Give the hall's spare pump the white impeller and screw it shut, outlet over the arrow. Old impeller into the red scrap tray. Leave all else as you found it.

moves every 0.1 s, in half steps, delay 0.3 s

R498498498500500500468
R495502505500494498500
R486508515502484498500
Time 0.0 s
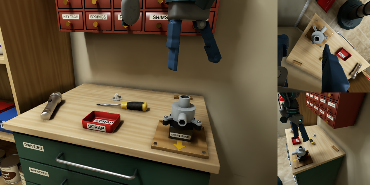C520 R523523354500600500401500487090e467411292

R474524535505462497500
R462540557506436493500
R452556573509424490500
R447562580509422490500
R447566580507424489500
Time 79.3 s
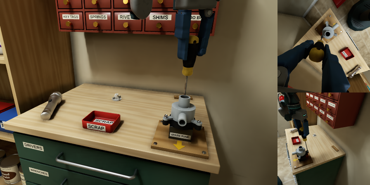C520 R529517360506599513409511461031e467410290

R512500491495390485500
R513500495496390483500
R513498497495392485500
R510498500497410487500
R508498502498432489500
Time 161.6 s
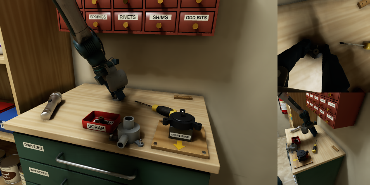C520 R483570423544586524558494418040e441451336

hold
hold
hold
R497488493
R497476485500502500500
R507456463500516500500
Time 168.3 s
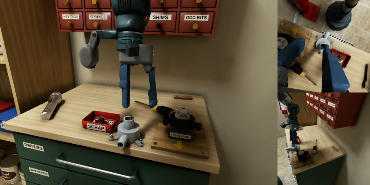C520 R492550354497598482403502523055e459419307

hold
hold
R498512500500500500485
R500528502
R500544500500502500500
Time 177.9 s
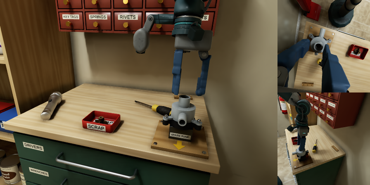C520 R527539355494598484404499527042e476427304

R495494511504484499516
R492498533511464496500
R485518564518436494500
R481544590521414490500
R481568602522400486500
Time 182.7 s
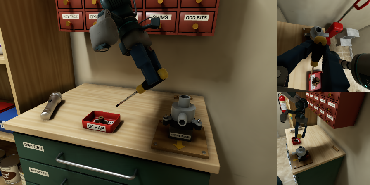C520 R510531358549573452447481417031e451426318

R500502570486464425500
R500510562494462429500
R499510541498466444500
R497508520501476461500
R497502505501486480500
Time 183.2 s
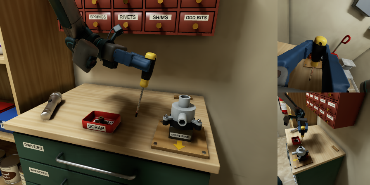C520 R508525370589516457459490410031e439444333

hold
hold
hold
hold
R498502498
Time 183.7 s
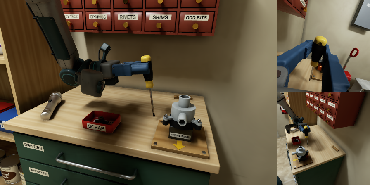C520 R508527376596487475475500403031e438457339

R498506498
R496510499502500502500
R492514500504500509500
R483512502507500524500
R475510502510500535500
R469512503513500544500
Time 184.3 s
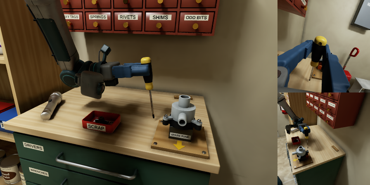C520 R508529377596488475474500403031e437458339

R468518505512500548500
R467524509513500552500
R465528508513500552500
R466532507513498552500
R468536505515500553500
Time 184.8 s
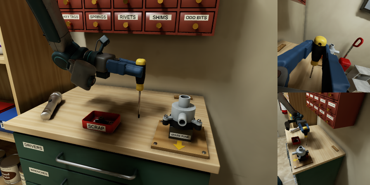C520 R503531378595518475474501403032e434445335

R472538504514500555500
R474542504512500554500
R477544503512500554500
R479544501513500552500
R488540499510500545500
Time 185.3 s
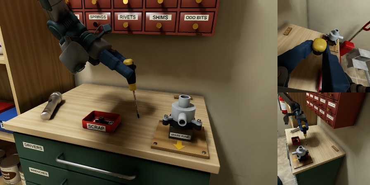C520 R494534380580557479474501403032e434431326

R497534495507500534500
R505514489498496526500
R513492480488490526500
R517454461479480538500
R526428442477470546500
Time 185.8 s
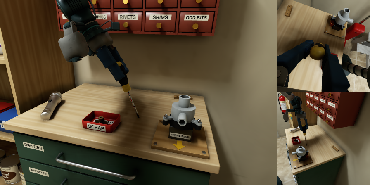C520 R487539382552584486475500403032e439424319

R537416426484462550500
R548418417493458548500
R558422415505456542500
R564426416512456536500
R574432418517458526500
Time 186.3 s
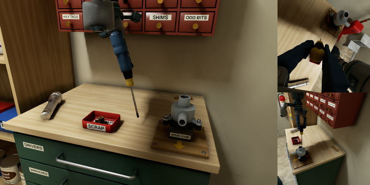C520 R493527372527594481499481402031e447415308

R583440423518462521500
R594450431514474511500
R605462438505488503500
R612480450
R612494460
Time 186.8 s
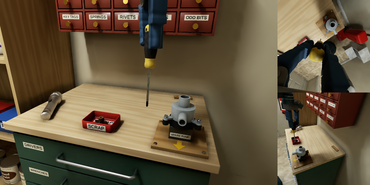C520 R512509351502600497541497409031e457404286

R588506473500500498500
R557510482
R525506491
R505500495
R498498498
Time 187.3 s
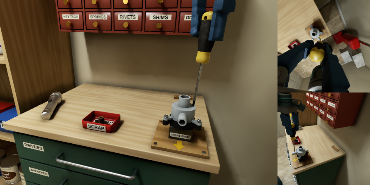C520 R539505340499600500546501411031e470408282

hold
hold
hold
R495518513503500495500
R494536525507500489500
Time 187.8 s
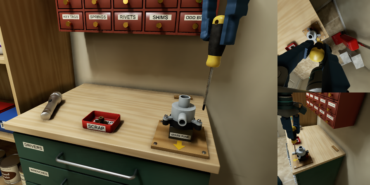C520 R543507339500600500546500411031e472410283

R494536519
R495520503
R495510495
R495504495
R495502497
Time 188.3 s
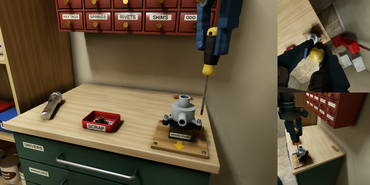C520 R542513343505600503546500411031e472410285

R497504497
R497506497
R497508495
R497506497
R495506497
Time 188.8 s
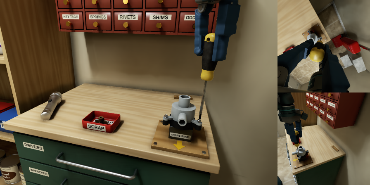C520 R542515342505600503546500411031e472411285

hold
R497506497
hold
hold
R495506497500508500500
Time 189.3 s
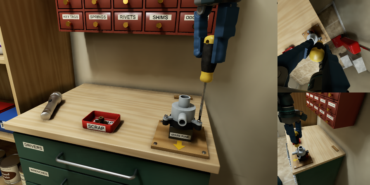C520 R542516342505600503546500411031e472411285

R489506495500548500500
R483506494500592500500
R480506497500614502500
R481506502502618502500
R482506506502618502500
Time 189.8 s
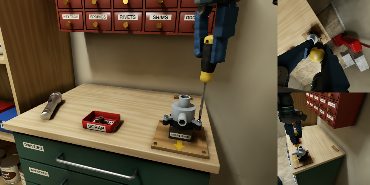C520 R541516342506600502533500406031e471410285

R484506509502620502500
R487506511504620501500
R491506514504620501500
R494506515504618501500
R498506516504618499500
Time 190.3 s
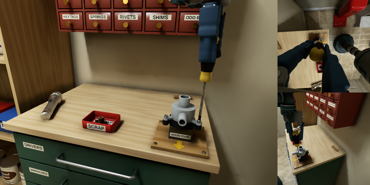C520 R537516343505600495434500425031e470411288

R503506515504620499500
R505506515502620498500
R509506512502620498500
R510506510503618497500
R513506507503618497500
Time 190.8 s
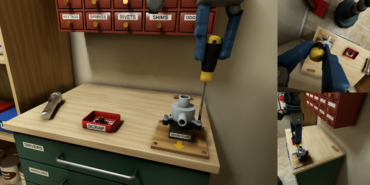C520 R536516347498600493406500534031e474416292

R516506504503620497500
R516506500503620497500
R515506495503620497500
R514506493501620496500
R512506491501620496500
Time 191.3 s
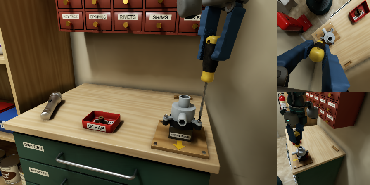C520 R539516350493600496475502597031e477418292

R511506486501620496500
R510506484501620496500
R506506483501618496500
R502506482499618496500
R498506481499620496500
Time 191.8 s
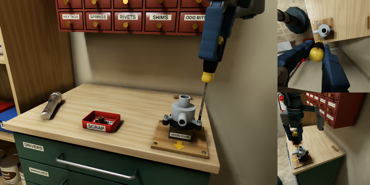C520 R543516348494600503574502567031e478417289

R496506483498616498500
R497506487498598498500
R497506493498574498500
R499506496500542498500
hold
